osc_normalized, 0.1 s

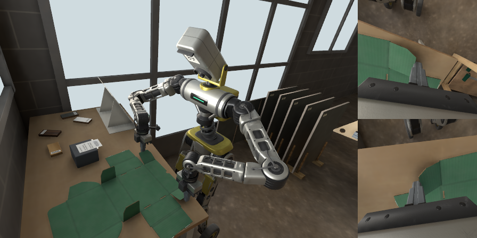R 340 -160 42, -1 -1 -100, 3 100 -1, 0. L 350 220 27, 0 1 -100, 2 100 1, 0. Base. Camera 795 591 736, -60 -64 -48, -75 65 8

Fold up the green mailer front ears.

[0.002, 0.060, 0.042, 0.000, 0.000, 0.000, 1.00, 0.000, -0.013, 0.019, 0.000, 0.000, 0.000, 1.00, 0.000, 0.000, 0.000]
